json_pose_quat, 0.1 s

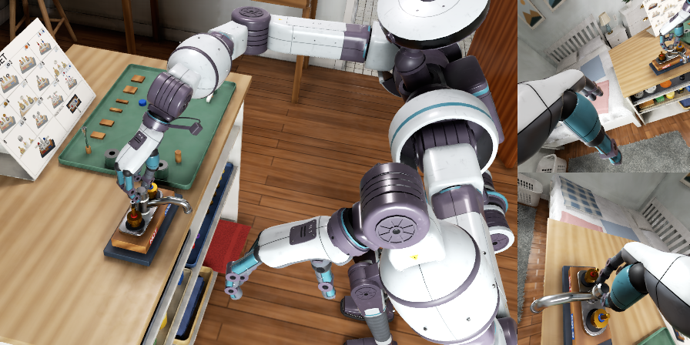R 788 257 975, 0 0 -100, 69 72 0, 6, tips 10 40 153, 34 77 155, 9 56 88. L 451 679 1228, 1 0 -100, -100 0 -1, 119, tips 21 14 152, 30 -130 154, 6 -130 154. Camera 505 1171 1927, 0 -73 -68, -100 -6 6
{"right": {"position": [0.788, 0.257, 0.975], "rotation": [0.000, 0.375, 0.927, 0.000], "gripper": 0.006, "thumb": [0.010, 0.040, 0.153], "index": [0.034, 0.077, 0.155], "middle": [0.009, 0.056, 0.088]}, "left": {"position": [0.451, 0.679, 1.228], "rotation": [0.001, -0.707, 0.707, -0.003], "gripper": 0.119, "thumb": [0.021, 0.014, 0.152], "index": [0.030, -0.130, 0.154], "middle": [0.006, -0.130, 0.154]}}

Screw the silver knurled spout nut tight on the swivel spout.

{"right": {"position": [0.788, 0.257, 0.976], "gripper": 0.000, "thumb": [0.024, 0.049, 0.150], "index": [0.026, 0.068, 0.151]}, "left": {"rotation": [0.001, -0.706, 0.708, -0.003]}}
